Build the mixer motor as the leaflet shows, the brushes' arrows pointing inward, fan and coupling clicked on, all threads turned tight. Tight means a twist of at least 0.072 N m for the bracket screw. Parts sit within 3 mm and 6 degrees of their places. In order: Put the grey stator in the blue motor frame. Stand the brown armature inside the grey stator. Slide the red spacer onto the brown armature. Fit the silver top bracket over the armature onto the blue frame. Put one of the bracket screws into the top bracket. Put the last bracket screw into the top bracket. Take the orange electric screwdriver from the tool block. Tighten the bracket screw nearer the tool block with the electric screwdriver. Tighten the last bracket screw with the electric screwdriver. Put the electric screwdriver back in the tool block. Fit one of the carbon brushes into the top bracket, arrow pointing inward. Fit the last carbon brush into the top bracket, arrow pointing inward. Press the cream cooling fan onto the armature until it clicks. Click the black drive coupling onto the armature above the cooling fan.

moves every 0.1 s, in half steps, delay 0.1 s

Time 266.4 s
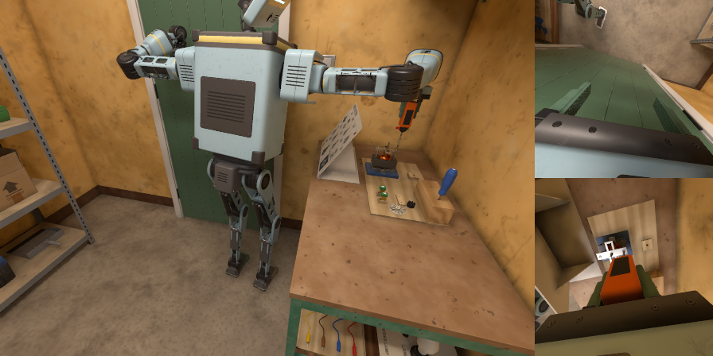C531 R653580509501600501597499474042e606535448 L386563621500600501402500520110e343539565

hold
hold
hold
R501510502
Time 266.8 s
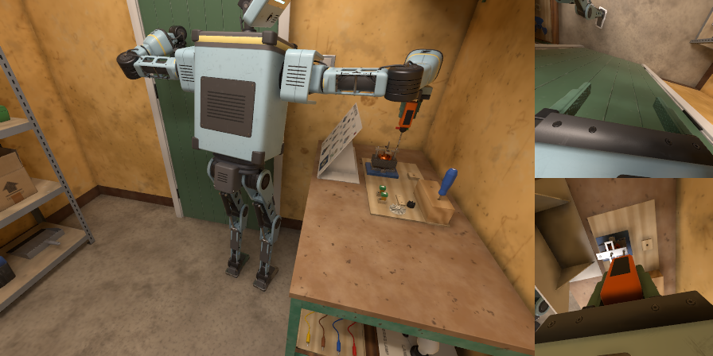C531 R653580509501600501597499474042e606535448 L386563621500600501402500520110e343539565

R501512502
hold
hold
hold
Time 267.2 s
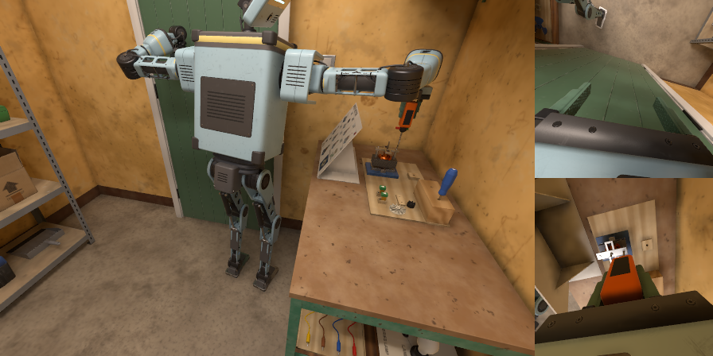C531 R653580509501600501597499476042e606535448 L386563621500600501402500520110e343539565

hold
R500512500502504501500
hold
hold
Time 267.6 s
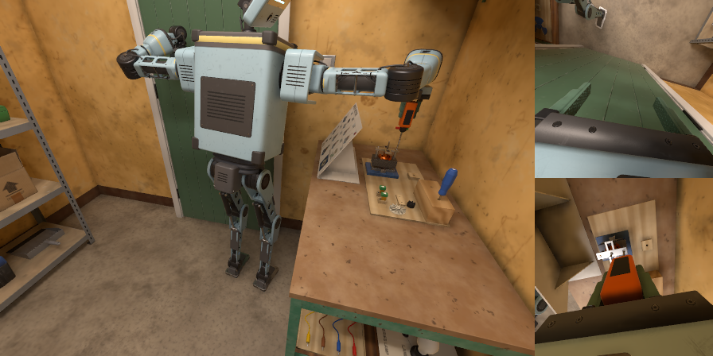C531 R653580509501600500597499476042e606535448 L386563621500600501402500520110e343539565

hold
hold
R502506499
R502496499
R500480500
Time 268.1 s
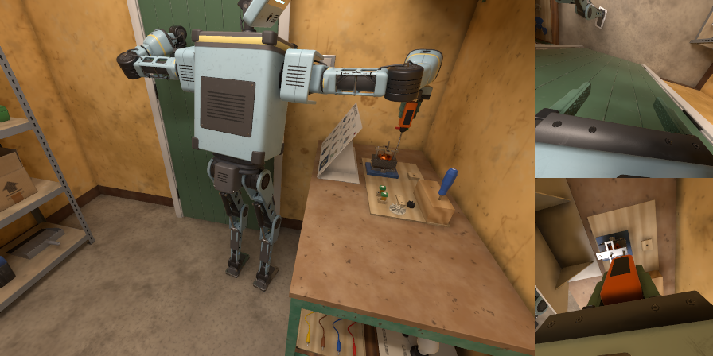C531 R653580509501600501597499476042e606535448 L386563621500600501402500520110e343539565

R498462501
R492440502
R479438506
R456462514e499506498
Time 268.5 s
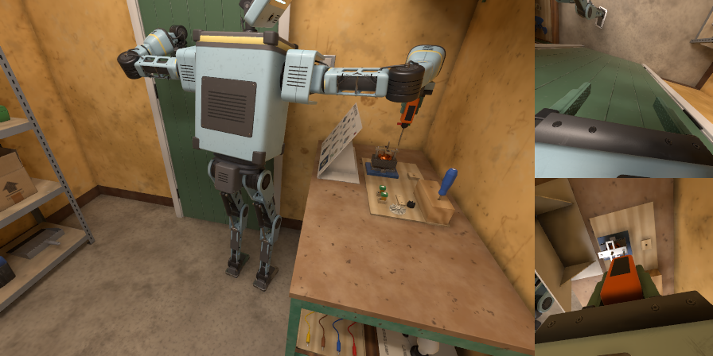C531 R653573509501600502597500475042e606534448 L387562621500600501402500520110e343539565

R437480519e493506489
R428506519e487500483
R430530516e484498479
R451536511e488498485
